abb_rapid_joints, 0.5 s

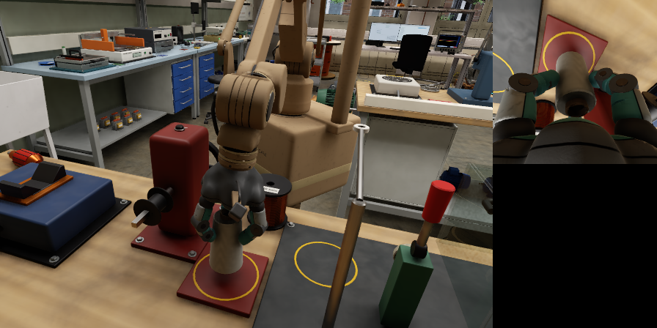R joints -41 54 125 -5 85 102, 559 444 123, 12 0 -99, 50 -87 6, 46, tips 0 -34 119, 28 16 119, -29 17 119. Torso joints 170. Camera 784 804 459, -52 -73 -45, -82 56 5
MoveAbsJ [-41.5,53.9,124.6,-4.7,84.9,101.6], vmax, fine, tool0;
g_MoveTo 46.0;
Set_thumb [0.0,-34.0,119.3];
Set_index [27.9,16.1,118.9];
Set_middle [-29.4,17.0,119.3];
Set_torso [170.3];

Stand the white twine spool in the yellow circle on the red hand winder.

MoveAbsJ [-41.4,54.9,126.3,-4.7,84.8,101.5], vmax, fine, tool0;
g_MoveTo 31.5;
Set_thumb [0.0,-23.7,114.6];
Set_index [16.0,9.8,112.6];
Set_middle [-16.4,8.0,111.3];
